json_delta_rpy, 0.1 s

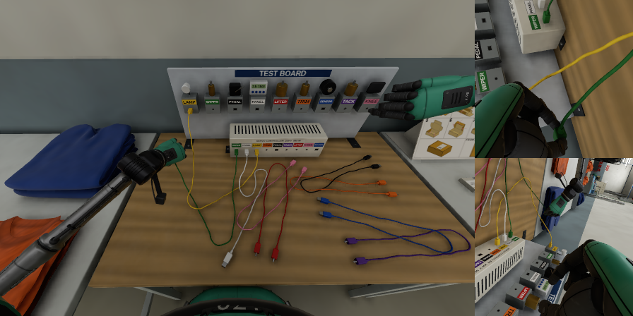R 486 -354 346, 82 27 -50, -35 93 -7, 12, tips 15 28 124, 16 66 126, 6 44 74, -10 40 66, -22 39 60. L 546 243 119, 64 48 -60, -57 82 6, 3, tips 15 -34 124, 16 -59 125, 6 -44 65, -10 -42 59, -21 -41 53. Base. Head 0 43. Camera 109 0 566, 69 0 -73, 0 -100 0

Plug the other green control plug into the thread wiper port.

{"left": {"position": {"x": -7.1, "y": -15.7, "z": 16.6}, "rotation": {"roll": -0.1, "pitch": 0.0, "yaw": -3.0}, "grip": 0.00, "thumb": {"thumb_x": 1.1, "thumb_y": -4.2, "thumb_z": -2.0}, "index": {"index_x": 1.4, "index_y": 4.0, "index_z": -1.9}}}
